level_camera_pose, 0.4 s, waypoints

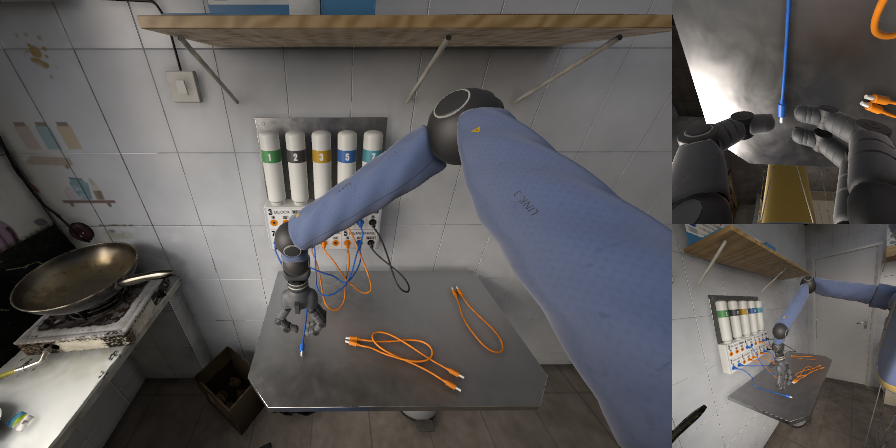R -109 702 505, 0 100 -10, 100 0 1, 21, tips 0 -22 159, 15 21 160, -15 21 160. Base. Head 7 31. Camera 773, 0 52 86, 100 0 0
R473675376500600490600500501021t500500500i500500500m500500500 B500500500 E500500

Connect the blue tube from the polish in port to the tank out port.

R472692381500600491600500502021i500501500
